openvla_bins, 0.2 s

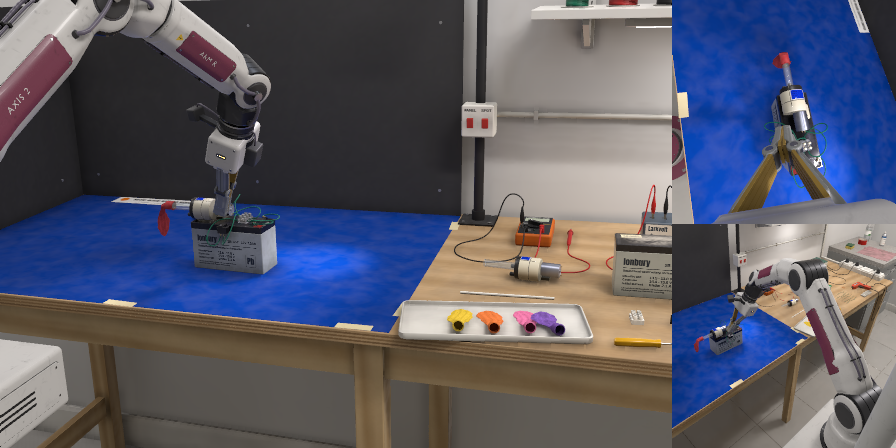R -214 -33 1529, -22 74 64, 32 -56 76, 0. Camera 1310, -3 -96 -28

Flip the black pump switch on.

128 135 130 128 128 128 0
